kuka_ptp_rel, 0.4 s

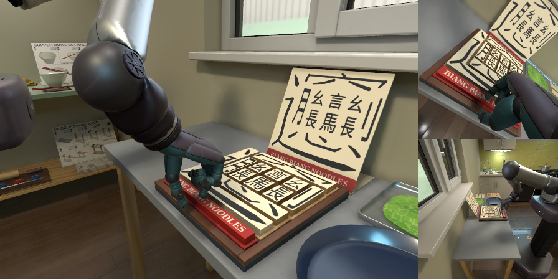R joints -7 71 -57 134 -50 -79 42, 345 -172 50, 0 0 -100, 100 0 0, 13, tips 15 27 125, 16 67 126, 6 43 73, -10 40 64, -21 39 57. Torso joints 677. Base. Camera 146 -486 288, 56 75 -35, 80 -60 -1

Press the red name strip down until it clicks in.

PTP_REL {A1 0.50, A2 0.92, A3 1.09, A4 -0.51, A5 1.09, A6 0.01, A7 -0.52}
GRIP(13.2)
SET_index({index_x -0.9, index_y -1.0, index_z 0.0})
SET_middle({middle_x 0.0, middle_y 0.9, middle_z 1.0})
SET_ring({ring_x 0.0, ring_y 0.0, ring_z 0.9})
SET_little({little_x -0.5, little_y -0.5, little_z 2.3})
